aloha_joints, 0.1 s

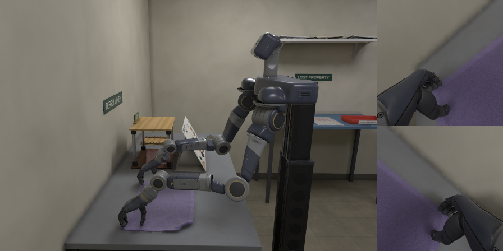R joints 16 32 -36 63 9 -52 16, 623 -147 819, 3 0 -100, 100 7 3, 50, tips 15 15 124, 21 81 125, 4 80 125, -13 81 122, -28 83 109. L joints 32 35 -47 63 21 -49 6, 625 233 819, 3 0 -100, -100 7 -3, 52, tips 15 -14 124, 21 -81 125, 4 -81 125, -13 -81 122, -28 -82 109. Torso joints 650. Base. Camera 376 1294 1508, 2 -97 -24, -100 -2 0
[0.564, 0.604, -0.824, 1.092, 0.365, -0.855, 0.105, 0.54, 0.015, -0.014, 0.124, 0.021, -0.081, 0.125, 0.004, -0.081, 0.125, -0.013, -0.081, 0.122, -0.028, -0.082, 0.109, 0.278, 0.551, -0.635, 1.105, 0.150, -0.902, 0.271, 0.52, 0.015, 0.015, 0.124, 0.021, 0.081, 0.125, 0.004, 0.080, 0.125, -0.013, 0.081, 0.122, -0.028, 0.083, 0.109, 0.650, 0.000, 0.000, 0.000]

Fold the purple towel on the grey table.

[0.589, 0.592, -0.821, 1.163, 0.356, -0.907, 0.102, 0.53, 0.016, -0.015, 0.124, 0.021, -0.081, 0.125, 0.004, -0.080, 0.125, -0.013, -0.081, 0.122, -0.028, -0.082, 0.109, 0.296, 0.536, -0.633, 1.179, 0.144, -0.954, 0.263, 0.52, 0.015, 0.015, 0.124, 0.021, 0.081, 0.125, 0.004, 0.081, 0.125, -0.013, 0.081, 0.122, -0.028, 0.083, 0.109, 0.650, 0.000, 0.000, 0.000]
